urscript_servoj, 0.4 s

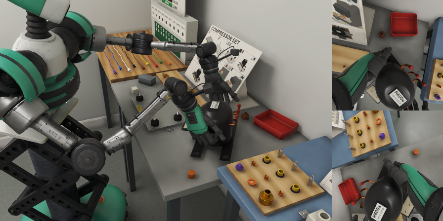R joints 52 5 -36 90 15 -92 149, 641 10 913, 59 64 -50, 10 -67 -73, 0, tips 65 96 80, 24 81 104, 5 81 110, -13 78 106, -31 68 91. L joints 79 36 -62 77 73 -77 113, 657 118 921, 10 -78 -61, -38 -60 71, 0, tips 64 -96 80, 23 -80 104, 3 -86 114, -12 -72 102, -31 -69 91. Torso joints 217. Base. Camera 600 -788 1485, -14 83 -55, 99 16 -1
servoj([0.9160, 0.0864, -0.6328, 1.5642, 0.2694, -1.6089, 2.6024]) # right
rq_move(255) # right
set_thumb([0.065, 0.096, 0.080]) # right
set_index([0.024, 0.081, 0.104]) # right
set_middle([0.005, 0.081, 0.110]) # right
set_ring([-0.013, 0.078, 0.106]) # right
set_little([-0.031, 0.068, 0.091]) # right
servoj([1.3814, 0.6296, -1.0900, 1.3370, 1.2707, -1.3362, 1.9678]) # left
rq_move(255) # left
set_thumb([0.064, -0.096, 0.080]) # left
set_index([0.023, -0.080, 0.104]) # left
set_middle([0.003, -0.086, 0.114]) # left
set_ring([-0.012, -0.072, 0.102]) # left
set_little([-0.031, -0.069, 0.091]) # left
set_torso([0.217])
set_base([0.000, 0.000, 0.0000])

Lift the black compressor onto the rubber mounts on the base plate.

servoj([0.9265, 0.0805, -0.6295, 1.5880, 0.2721, -1.6325, 2.6088]) # right
set_thumb([0.064, 0.096, 0.080]) # right
set_middle([0.004, 0.075, 0.109]) # right
set_ring([-0.011, 0.063, 0.098]) # right
servoj([1.3907, 0.6363, -1.0861, 1.3744, 1.2629, -1.3413, 1.9941]) # left
set_middle([0.005, -0.065, 0.102]) # left
set_ring([-0.014, -0.082, 0.108]) # left
set_torso([0.219])
